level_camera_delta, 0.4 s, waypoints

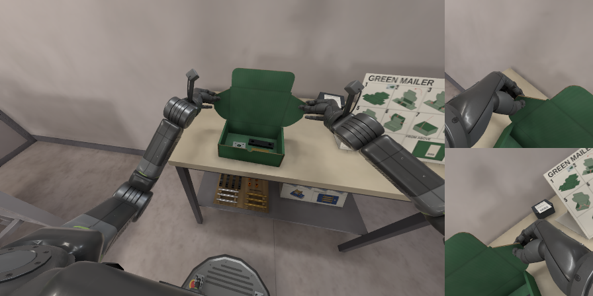R 293 312 496, -57 38 73, 79 0 62, 0, tips 15 39 124, 21 52 125, 4 55 125, -13 58 122, -28 51 110. L -27 311 562, 76 38 53, 57 0 -82, 0, tips 15 -39 124, 21 -52 125, 4 -54 125, -12 -58 122, -28 -51 109. Base. Head 13 45. Camera 1384, -1 73 68, 100 1 0

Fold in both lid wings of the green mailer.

R493502484499535500500t502516494i499493497m500495498r501495498l500501500 L499502487500479499500t502482493i499507497m500506497r500504499l500500500 B500501500 E497499
